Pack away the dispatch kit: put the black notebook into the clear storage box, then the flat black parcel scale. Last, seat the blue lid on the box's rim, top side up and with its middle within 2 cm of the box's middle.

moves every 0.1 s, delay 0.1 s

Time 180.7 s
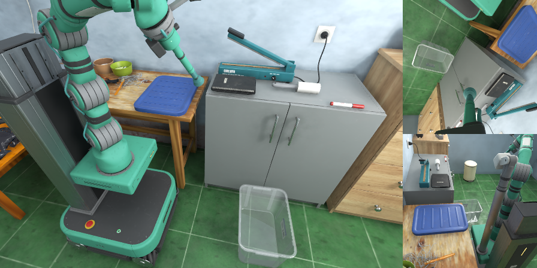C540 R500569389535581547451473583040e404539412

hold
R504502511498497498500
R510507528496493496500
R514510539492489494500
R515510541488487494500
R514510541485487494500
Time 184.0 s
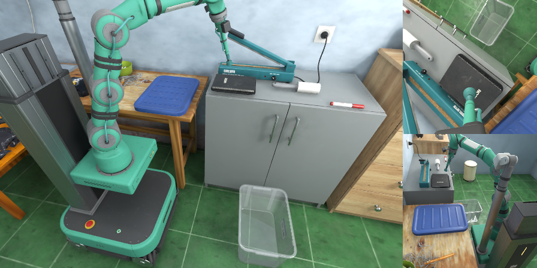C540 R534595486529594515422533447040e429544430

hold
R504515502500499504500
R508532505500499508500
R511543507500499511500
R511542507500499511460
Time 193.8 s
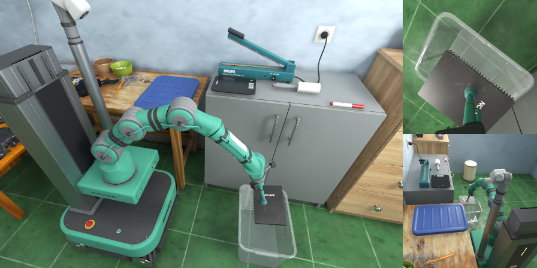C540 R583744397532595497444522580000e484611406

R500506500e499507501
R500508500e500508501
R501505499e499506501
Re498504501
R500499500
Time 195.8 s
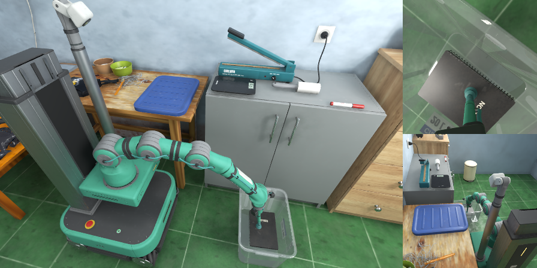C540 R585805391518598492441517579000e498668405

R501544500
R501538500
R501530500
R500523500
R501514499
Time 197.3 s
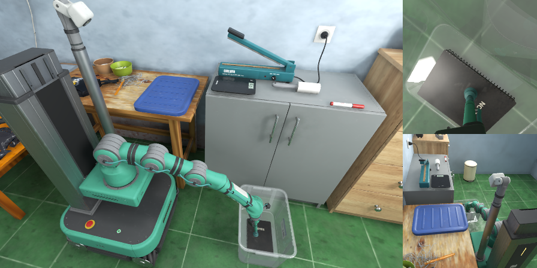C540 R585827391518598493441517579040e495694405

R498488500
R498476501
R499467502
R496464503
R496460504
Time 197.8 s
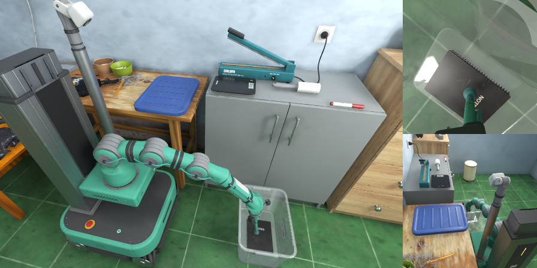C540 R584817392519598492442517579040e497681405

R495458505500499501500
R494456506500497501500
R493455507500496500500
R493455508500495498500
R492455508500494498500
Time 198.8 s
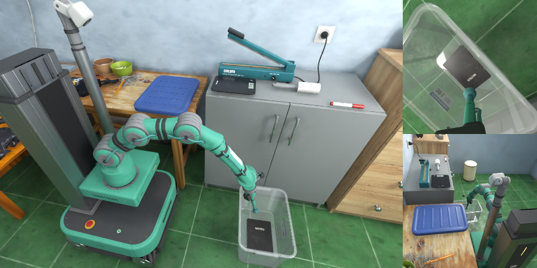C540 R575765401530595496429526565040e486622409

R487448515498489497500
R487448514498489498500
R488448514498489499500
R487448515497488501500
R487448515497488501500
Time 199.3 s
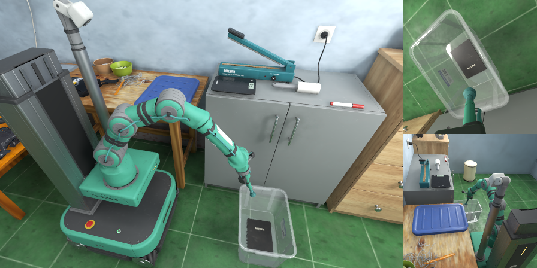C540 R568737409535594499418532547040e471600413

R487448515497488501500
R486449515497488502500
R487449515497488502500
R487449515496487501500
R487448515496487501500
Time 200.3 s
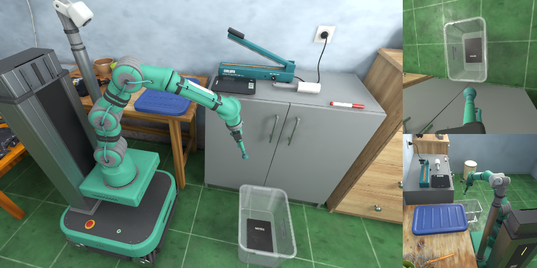C540 R554681427534594503406534499040e438575417

R487450517496487501500
R487449518497487501500
R487450519497487500500
R488450520497488500500
R488451521498488501500
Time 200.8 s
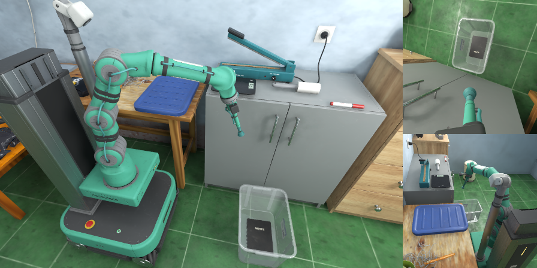C540 R547656436534594504409534476040e428570418

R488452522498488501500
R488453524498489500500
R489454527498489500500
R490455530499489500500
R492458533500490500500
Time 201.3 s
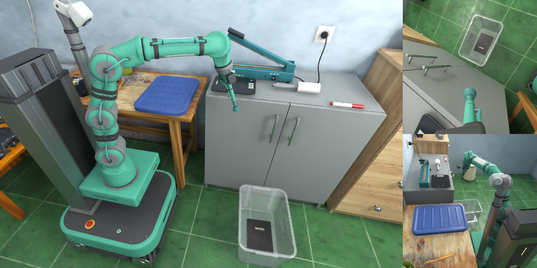C540 R541631450532594507417532455040e423568420

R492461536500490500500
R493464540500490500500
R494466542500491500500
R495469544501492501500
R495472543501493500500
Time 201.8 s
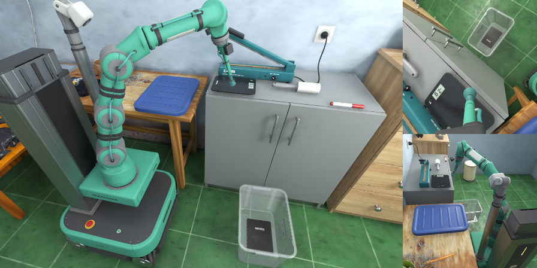C540 R537610471531594512426532441040e429569426

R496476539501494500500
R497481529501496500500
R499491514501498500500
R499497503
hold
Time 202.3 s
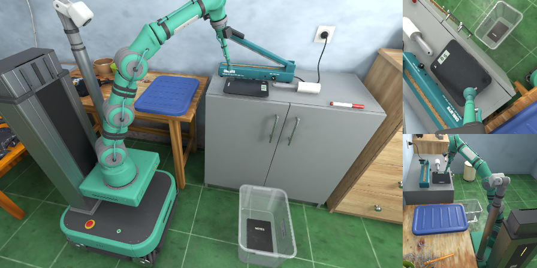C540 R535601487530594515431532435040e438574435

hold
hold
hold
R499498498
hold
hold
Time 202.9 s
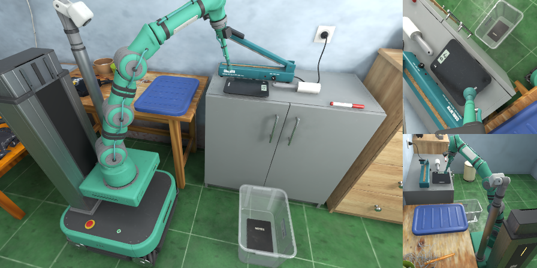C540 R535601486530594515431532435040e437574434

hold
R512513498500500503500
R524526497499500507500
R529533497499499508500
R527530498499499507500
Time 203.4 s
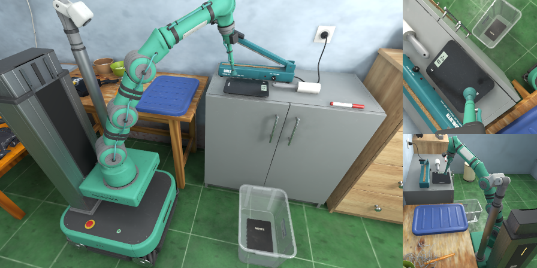C540 R544611486522597514429526435040e449580438

R524528498499500506460
R520528499499500505500
R513523500500500503500
R507520501
R503513501500500500500
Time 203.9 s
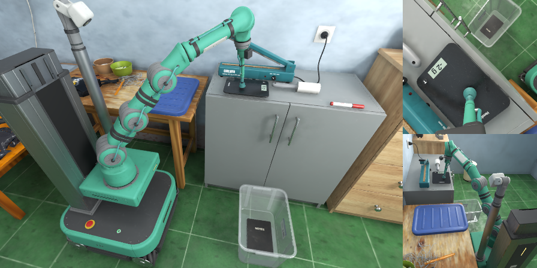C540 R553625486514598513427519434000e462590441

hold
hold
hold
hold
R499489498501500499500
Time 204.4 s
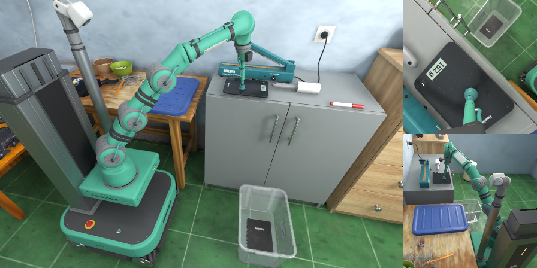C540 R553627486513598512427518434000e462591441

R496478495502500498500
R491467490502500495500
R487461486501500494500
R485463483500501493500
R487471483500501494500
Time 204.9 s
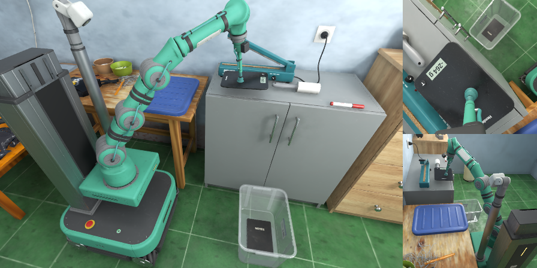C540 R548612480521597513428524435000e454583437

R492483490
R498494497
hold
hold
hold
hold
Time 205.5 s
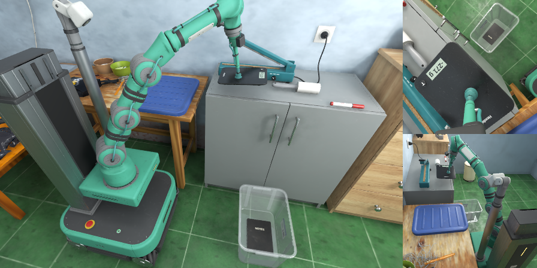C540 R545608478523596513429526435000e450580435

R501498500501500499500
R502498500
hold
hold
hold
R500496481500502499500
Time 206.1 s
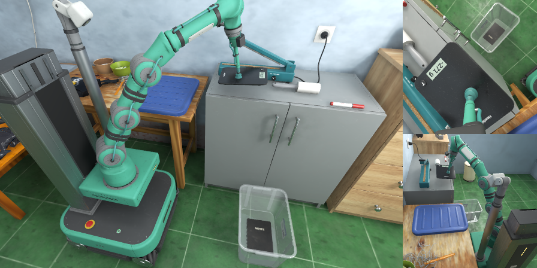C540 R546608478523596513429526435000e450580435

R499494462500505498500
R499492451500507498500
R501496448499508498500
R503500446499509498500
R503502446500510497500
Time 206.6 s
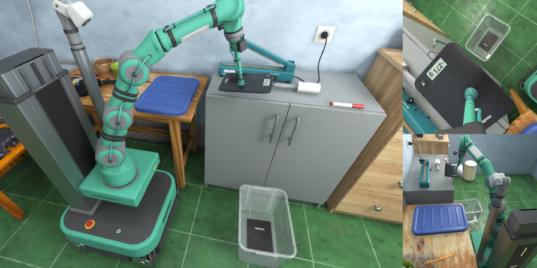C540 R546607452527596509421527445000e441574424

R504507447500511497500
R506512449500512497500
R508518451500512497500
R509524454501513497500
R511531459501513498500
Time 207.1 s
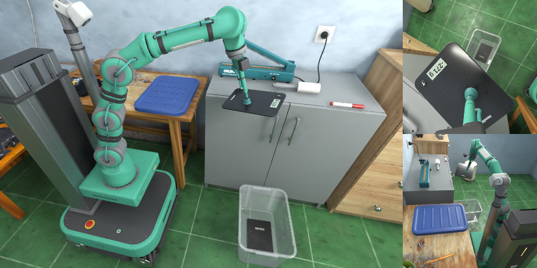C540 R549614427532595504413531461000e434571418

R512536464502513499500
R512541470503514499500
R511543475503514498500
R511547480503513499500
R511548484504513499500e509501497
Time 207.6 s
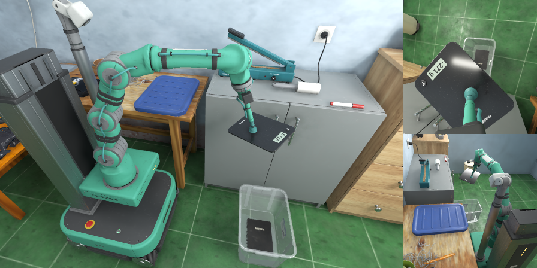C540 R555639409534594500406533490000e434572413

R512550487504514499500
R512549489504514498500
R512551492504514498500
R512550493504514498500
R513550494505513499500
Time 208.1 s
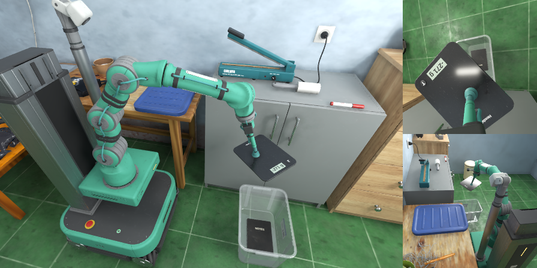C540 R562668403534594498408534518000e442576412

R514550494505513499500
R515551494504513498500
R515550495504513498500
R516549494504513499500
R517549494504512499500
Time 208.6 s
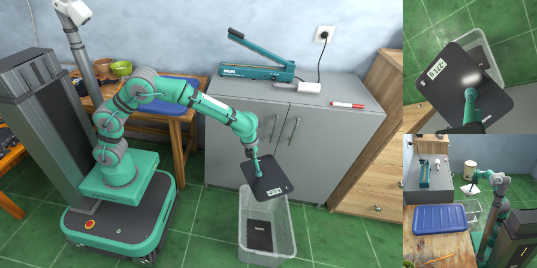C540 R570696400534594498415531543000e456585409

R517549494503511499500
R518549495503511499500
R518549495503510499500
R518549494503509499500
R518548494502508499500
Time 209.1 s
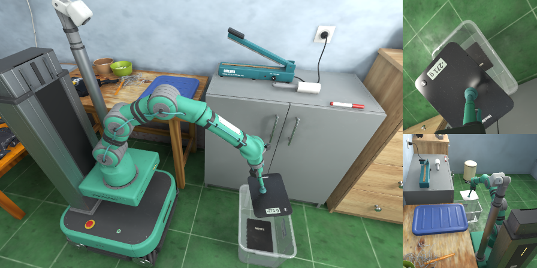C540 R579724397533595498426527562000e473602407

R518547495502508499500
R516543495501507499500
R512534496501505499500
R507518498
R503504499
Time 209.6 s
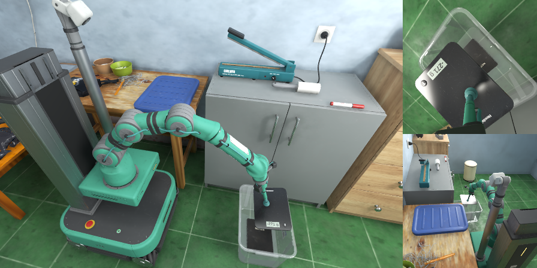C540 R586744394532595498433524570000e483616405

hold
R500498500499500499500
Re504493502
Re505494501
R500498500499500500500
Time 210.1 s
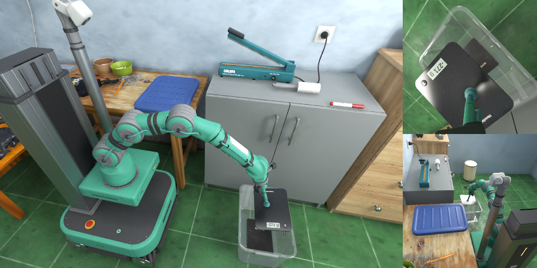C540 R586745394533594497433525570000e483617405

Re504495501
hold
hold
R500517499498501502500
R500535499496501506500
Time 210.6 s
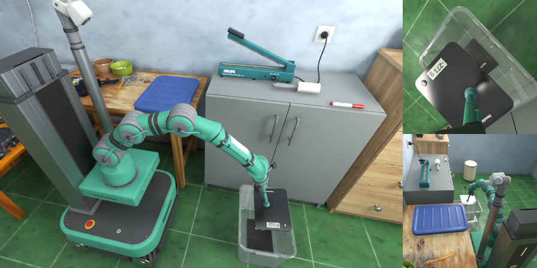C540 R587747394531595496433525570000e485618405

R499549499496501507500
R501548499497500505500
R500551500498500504500
R501550499498500503500
R500550499498501501500
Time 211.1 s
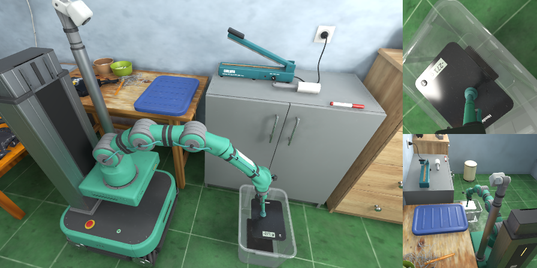C540 R586775394519598492431519569000e495643407

R500551500
R501550500499500499500e508541500
R500550500
R500549499
R501547500
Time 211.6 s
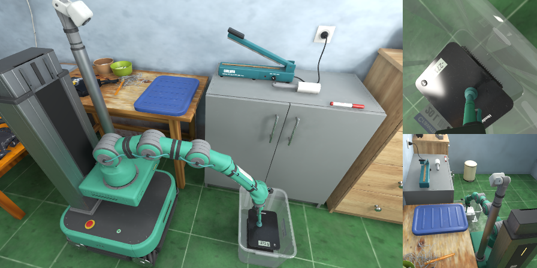C540 R586804394518598491431519570000e498668407

R501540500
R501532500
R501523499
R500518499
R501509500
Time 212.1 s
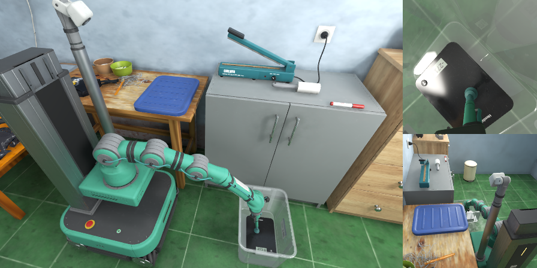C540 R586821394518598490431520570000e496688407

hold
hold
R499504500501500499530
hold
hold
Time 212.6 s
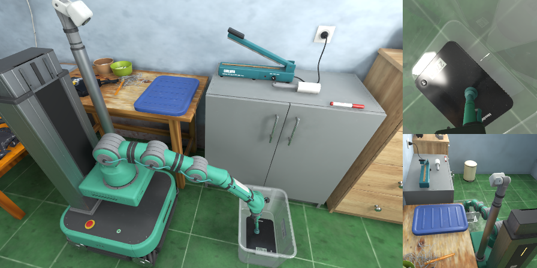C540 R587821394518598491431519570000e496689407

hold
hold
hold
R499493500
R498480501
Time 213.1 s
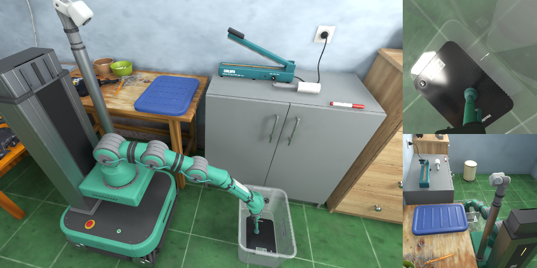C540 R586822394518598491431519570040e496689407

R498470501
R496464503
R492462504
R491460505500499501500
R489460506500498501500
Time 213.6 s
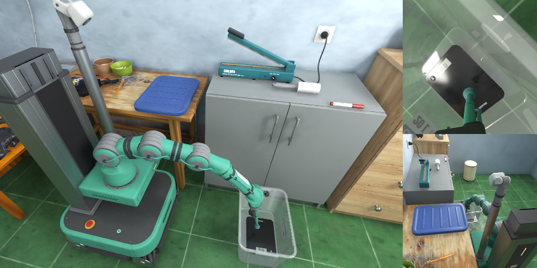C540 R583803396519598491431520569040e498663408

R488459507500497500500
R486459507500495500500
R485460508500494499500
R484460508501494498500
R483460509501494498500
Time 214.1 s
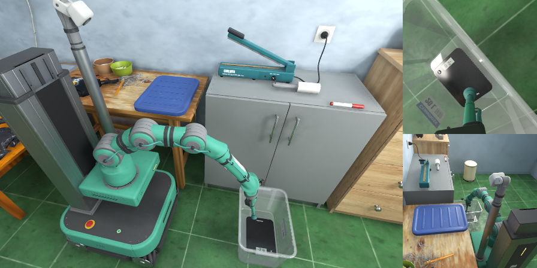C540 R575782400523597493425522563040e492637409

R482460510500493497500
R480459511500492496500
R479457512500491496500
R478456513500490497500
R476455514499490498500
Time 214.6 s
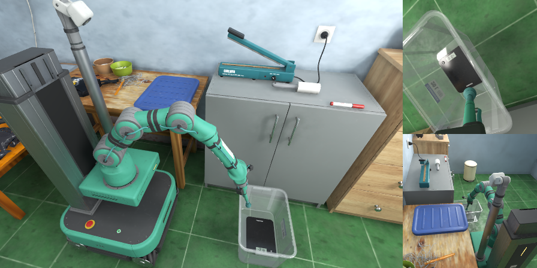C540 R564759406532595497418529550040e479612411

R475453514498489498500
R474453515498488499500
R474453516498488501500
R474453517497488502500
R475453517497488502500
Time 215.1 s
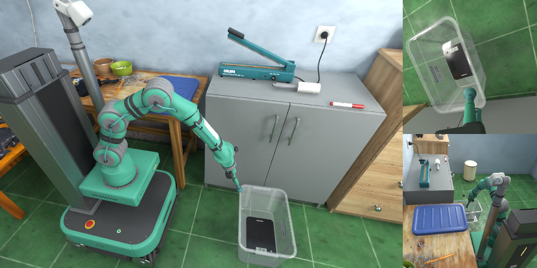C540 R550734415534594500410533529040e459590415

R475453518497487502500
R476453518497487501500
R476453518497487501500
R476453518497487502500
R477453519497486502500
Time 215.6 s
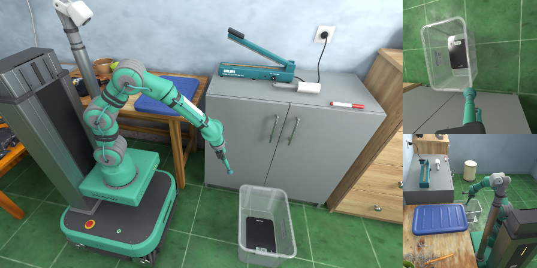C540 R536708424533594502406533504040e436576417

R478453520497486501500
R477453521497486501500
R477454520497486501500
R477454521498486501500
R477454521498486502500
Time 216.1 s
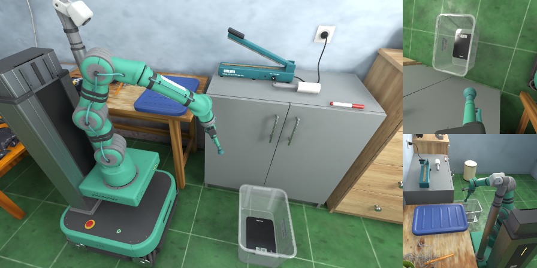C540 R525685435532594505408533480040e418569417

R477455521498486501500
R476456523498486501500
R474457524498486501500
R474458525498486501500
R472461526499487501500
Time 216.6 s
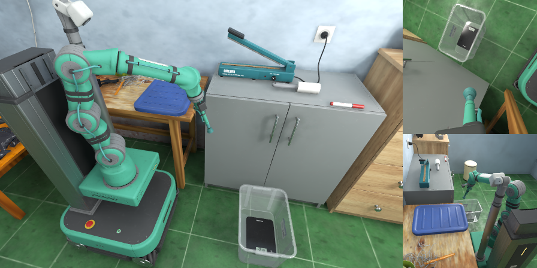C540 R511661447531595508416531454040e400566414

R470464528499487501500
R469466530499487501500
R468469532500487501500
R466474533501487501500
R464478534501487502500
